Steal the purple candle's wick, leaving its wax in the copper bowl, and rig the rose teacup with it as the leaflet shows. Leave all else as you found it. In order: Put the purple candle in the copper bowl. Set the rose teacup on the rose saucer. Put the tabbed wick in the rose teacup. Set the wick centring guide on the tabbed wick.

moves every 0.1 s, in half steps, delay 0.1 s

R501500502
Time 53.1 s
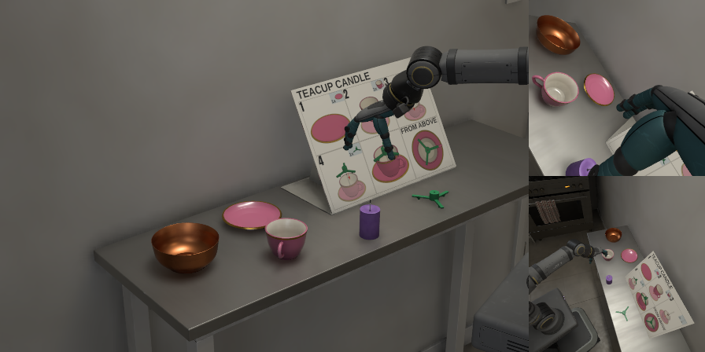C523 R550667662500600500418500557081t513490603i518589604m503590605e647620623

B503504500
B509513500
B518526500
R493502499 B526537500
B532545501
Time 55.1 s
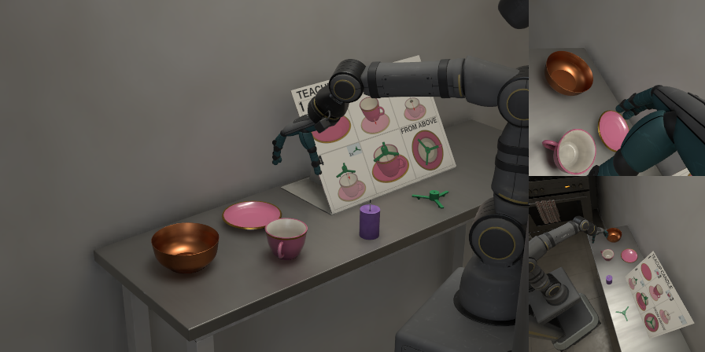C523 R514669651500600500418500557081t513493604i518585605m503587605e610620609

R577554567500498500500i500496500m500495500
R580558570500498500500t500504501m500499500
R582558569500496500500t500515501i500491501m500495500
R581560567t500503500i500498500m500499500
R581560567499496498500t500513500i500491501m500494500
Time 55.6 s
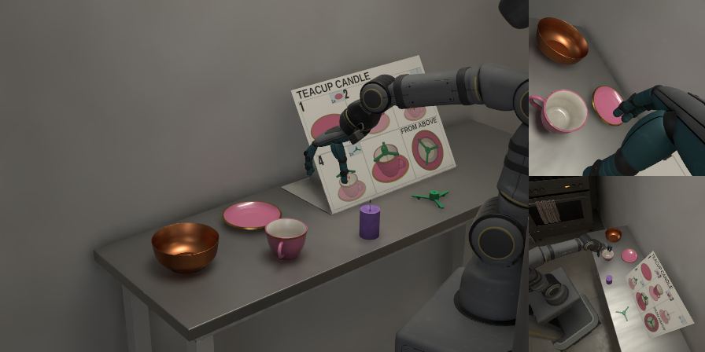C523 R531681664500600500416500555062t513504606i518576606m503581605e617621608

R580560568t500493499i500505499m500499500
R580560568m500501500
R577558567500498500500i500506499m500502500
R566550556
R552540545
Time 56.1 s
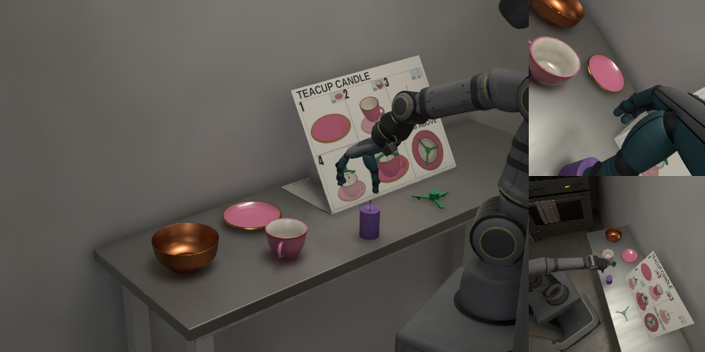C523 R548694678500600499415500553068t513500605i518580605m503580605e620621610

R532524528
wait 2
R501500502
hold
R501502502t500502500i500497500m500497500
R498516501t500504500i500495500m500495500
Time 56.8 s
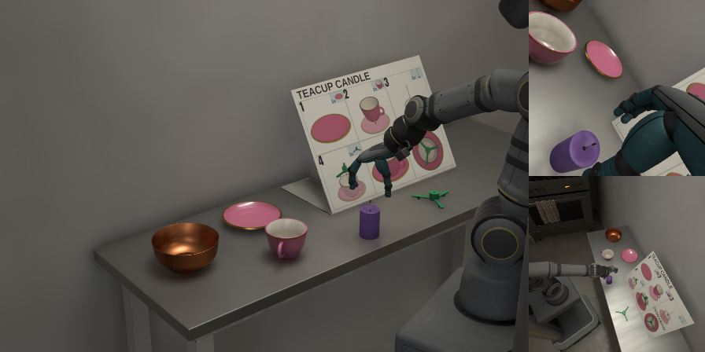C523 R554698683500600500415500553068t513499605i518580605m503580605e620621613

R498532501i500494500m500495500
R497554499t500504500i500494500m500495500
R498568501t500504500i500494500m500495500
R499568503i500495500m500495500
R499556503t500503500i500495500m500495500
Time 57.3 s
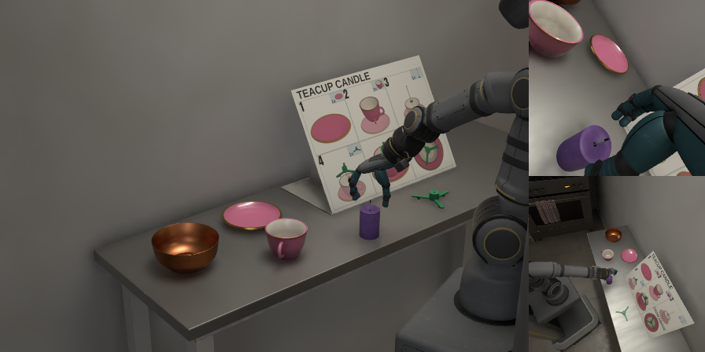C523 R553706682500600499415500553056t513504605i518572605m504573605e617621615

R501534502t500504500i500495500m500495500
Ri500495500m500495500
Rt500504500i500495500m500495500
Rt500504500i500495500m500495500
Rt500504500i500495500m500495500
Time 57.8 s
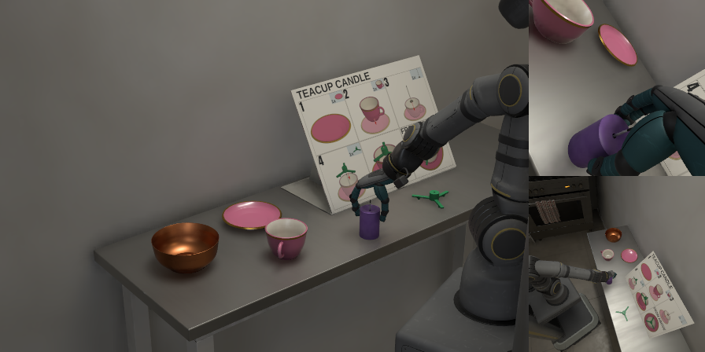C523 R554713683500600500415500553043t513509605i518564605m504565605e613621619

Rt500500499i500501500m500495500
Rt500499500i500501500m500495500
R498496501m500497500
R498476501t500507500i500495500m500499500
R498450501t500513499i500493499m500499499
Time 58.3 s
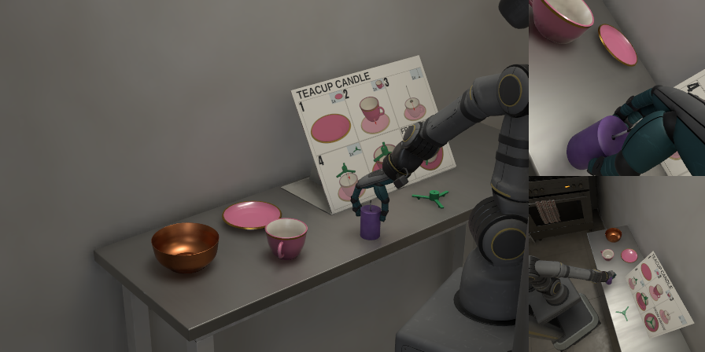C523 R554713683500600500415500553040t513508605i518563605m504559606e613621619

R501414502t500509499i500495499m500499499
R501388502t500508499m500498499
R501374502t501509499i500494499m500497499
R491374500t501510499i500493499m500496499
R458398490499498498500t501512499i499492499
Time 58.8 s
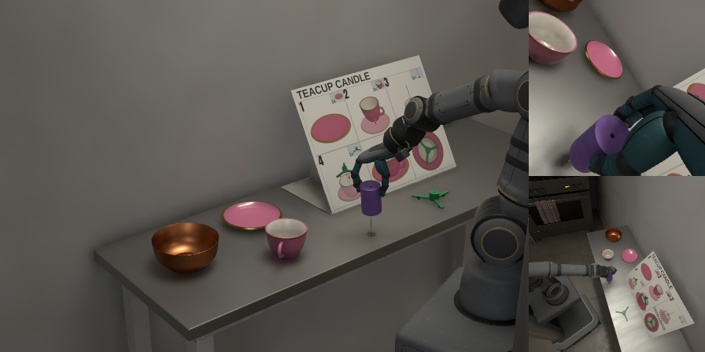C523 R553696683499600500415500553037t512511604i518562605m504560605e620621612

R422428477499494498500t501513498i499491498
R392464468500492500500t501514498m500496498
R378488466500490500500
R374502465500490500500
R373506464500488500500m500496499
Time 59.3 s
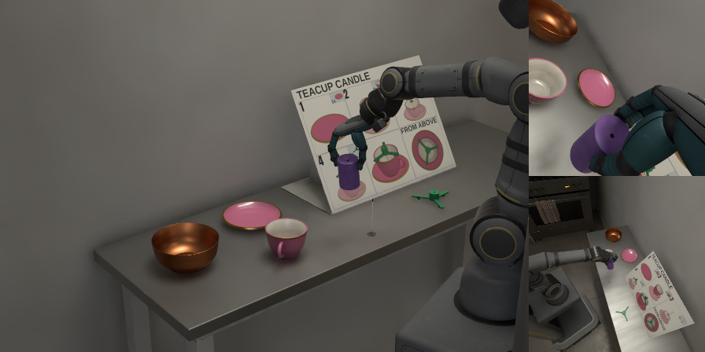C523 R538681678500600500413500550036t513512604i517561605m503560605e615620612

R373508464501488502500
R373508464501488502500
R372508462501490502500
R375508463499490503500
R375508463499490503500
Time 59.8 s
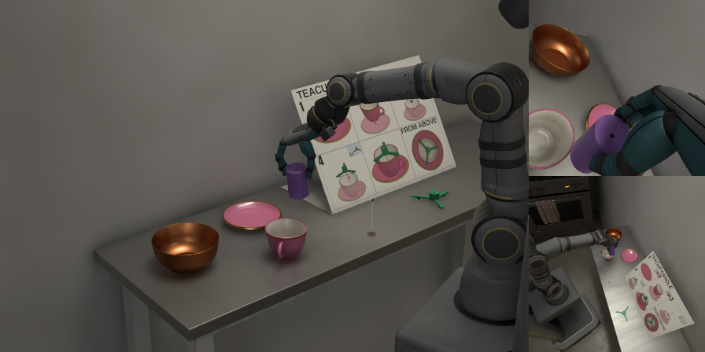C523 R510682670501600500409501542036t513512604i517562605m503560605e597621616

R376508465501488502500
R373506464501488502500
R373506464501488502500
R374506465501490502500
R376510465501490502500
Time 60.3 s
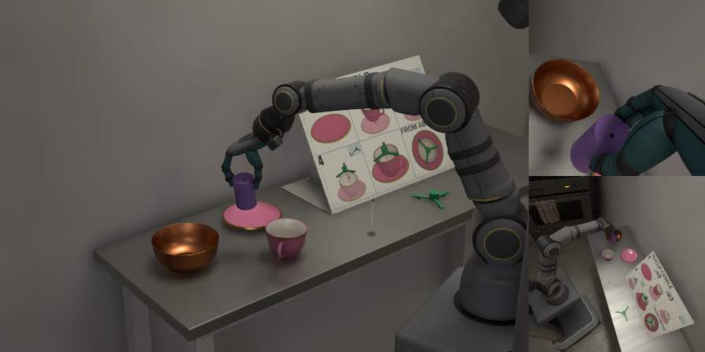C523 R483684662501600500406501535036t513512604i517562605m503560605e577627619

R379520467501490502500
R389532470501492502500
R416548478501494502500
R449554487
R477540497
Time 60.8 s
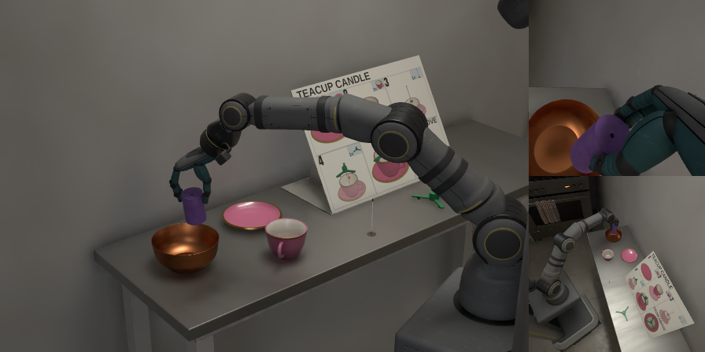C523 R458690655501600500404501529036t513512604i517562605m503560605e557642622

R492520501
hold
hold
hold
hold
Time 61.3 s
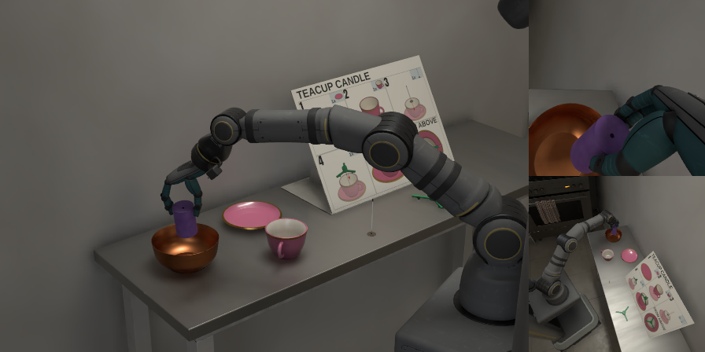C523 R455695655500600501404500528036t513512604i517562605m503560605e555646622

hold
hold
R503496503
hold
hold
R501498502
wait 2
R496524495
R494550492
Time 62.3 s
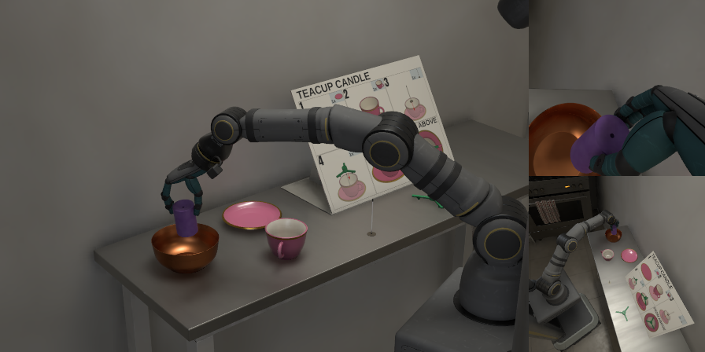C523 R455695655500600501404500528036t513512604i517562605m503560605e555645622

R494576492e484516489
R496580495
R499568498
R501548502
R503526501
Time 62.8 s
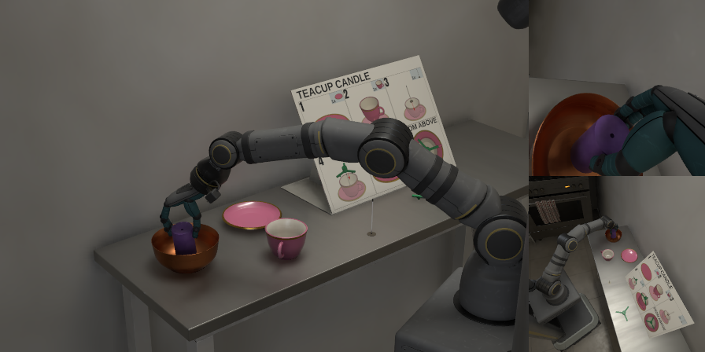C523 R454708653500600501404500528036t513512604i517562605m503560605e552648621

hold
hold
hold
R500504500t501510499i500493499m500497500
Rt500503500i500498500m500499500
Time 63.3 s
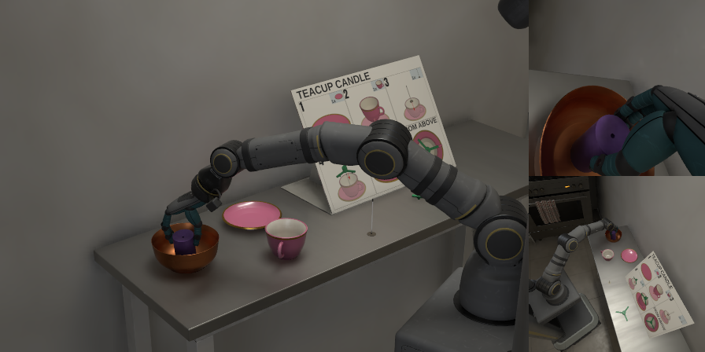C523 R454712653500600501404500528036t512512604i517561605m503560605e552649621

Rt500499500i500501500m500501500
Rt500499500i500501500m500501500
Rt500499500i500502500m500502500
Rt501498500i500503500m500503500
Rt501495500i500507500m500508500
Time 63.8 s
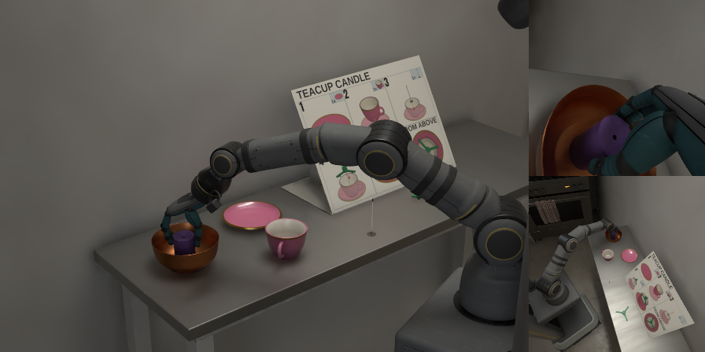C523 R454712653500600501404500528041t512509605i517564605m503562605e552649621

Rt501493500i500509500m500511500
Rt500496500
Rt500499500i500504500
R501496502t500499500i500503500m501504500
R501478502t500494500i500508500m501508500
